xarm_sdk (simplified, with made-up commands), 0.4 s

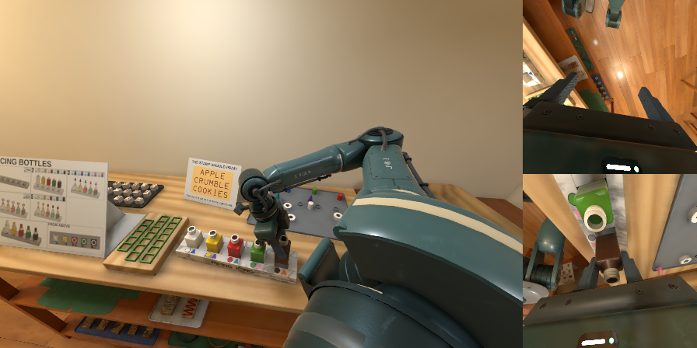R 250 -330 102, -33 -18 -93, 48 -88 0, 39. L 316 156 280, 0 0 -100, 0 100 0, 110. Base. Head -48 31. Camera 90 -67 519, 57 -63 -52, -74 -67 0
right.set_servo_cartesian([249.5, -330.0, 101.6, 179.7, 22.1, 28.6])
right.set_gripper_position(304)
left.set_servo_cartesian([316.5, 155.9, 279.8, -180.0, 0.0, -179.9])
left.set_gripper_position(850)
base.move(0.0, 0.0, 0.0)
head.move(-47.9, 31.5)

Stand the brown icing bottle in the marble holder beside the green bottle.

right.set_servo_cartesian([249.0, -330.3, 91.9, 179.7, 22.1, 28.6])
right.set_gripper_position(6)
left.set_servo_cartesian([316.4, 155.9, 279.8, -180.0, 0.0, -179.9])
